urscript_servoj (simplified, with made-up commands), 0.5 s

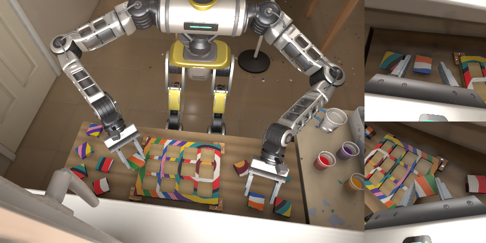R joints 67 62 -80 107 -106 40 3, 519 -193 866, 51 46 -73, 67 -74 0, 49. L joints 60 51 -71 96 -136 50 40, 598 226 853, 69 -16 -70, -23 -97 0, 70. Torso joints 361. Base. Camera 842 13 1643, -54 -6 -84, -10 100 -2
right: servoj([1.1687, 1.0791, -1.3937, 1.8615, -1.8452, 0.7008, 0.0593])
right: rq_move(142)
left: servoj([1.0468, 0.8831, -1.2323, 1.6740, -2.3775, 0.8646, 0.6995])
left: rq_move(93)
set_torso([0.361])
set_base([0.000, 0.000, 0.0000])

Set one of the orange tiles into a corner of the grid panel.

right: servoj([1.1713, 0.8868, -1.3753, 1.8905, -2.3620, 0.9593, 0.8050])
right: rq_move(165)
left: servoj([1.0474, 0.8835, -1.2321, 1.6746, -2.3766, 0.8650, 0.6991])
set_base([0.000, 0.000, 0.0001])
